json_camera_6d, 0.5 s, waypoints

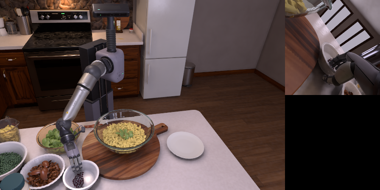R -297 325 952, 10 95 31, 48 23 -85, 36, tips 12 15 104, 18 64 105, 3 64 105, -10 64 102. Camera 827, 4 -85 -53
{"arm": {"position": [-0.297, 0.325, 0.952], "rotation": [0.871, -0.232, 0.433, 0.482, 0.231, -0.845], "gripper": 0.036, "thumb": [0.012, 0.015, 0.104], "index": [0.018, 0.064, 0.105], "middle": [0.003, 0.064, 0.105], "ring": [-0.010, 0.064, 0.102]}}

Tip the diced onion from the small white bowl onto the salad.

{"arm": {"position": [-0.297, 0.328, 0.954], "rotation": [0.871, -0.231, 0.433, 0.481, 0.231, -0.846], "gripper": 0.026, "thumb": [0.012, 0.020, 0.104], "index": [0.018, 0.058, 0.105], "middle": [0.003, 0.059, 0.105], "ring": [-0.010, 0.059, 0.102]}}
